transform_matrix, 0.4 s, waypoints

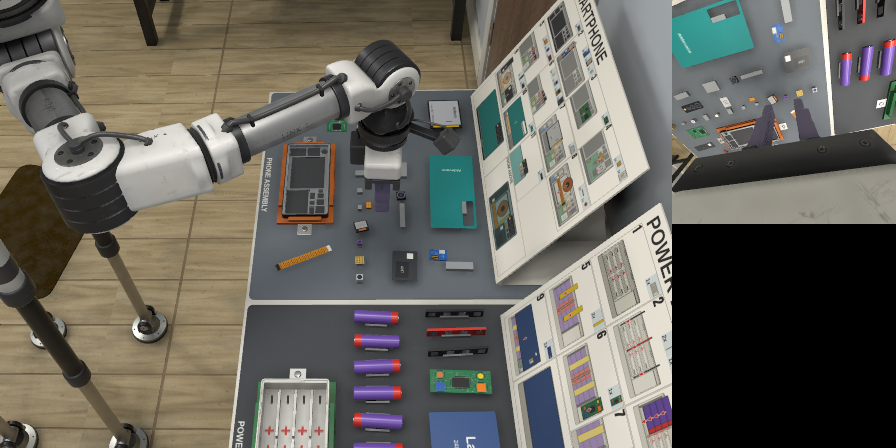R 743 -154 135, -1 0 -100, -7 -100 0, 28. Base. Camera 705 -830 936, -3 61 -79, 100 0 -4
matrix: 0.997 -0.073 -0.008 0.743 -0.073 -0.997 0.000 -0.154 -0.008 0.000 -1.000 0.135; gripper: 0.028
base: 0.000 0.000 0.000

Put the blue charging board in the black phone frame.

matrix: 0.995 -0.100 0.001 0.821 -0.100 -0.995 -0.005 -0.171 0.002 0.004 -1.000 0.077
